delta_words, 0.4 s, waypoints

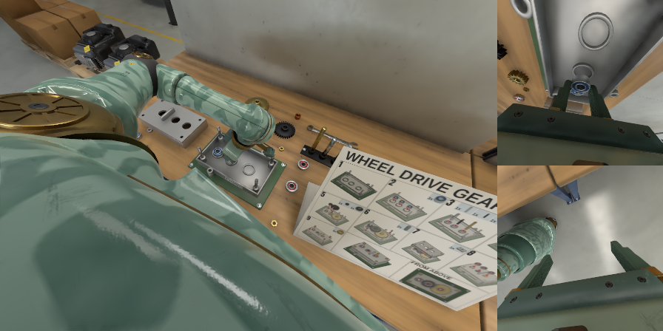R 445 410 -355, 1 100 -1, 77 -1 -64, 110. L -62 469 319, -36 90 24, -53 1 -85, 34. Base. Head 40 60. Camera 539, 0 87 50, 100 0 0

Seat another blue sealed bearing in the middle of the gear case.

R right 0 L left 2 down 19 near 2 tipaway 6 ccw 1 tipright 4 close 10
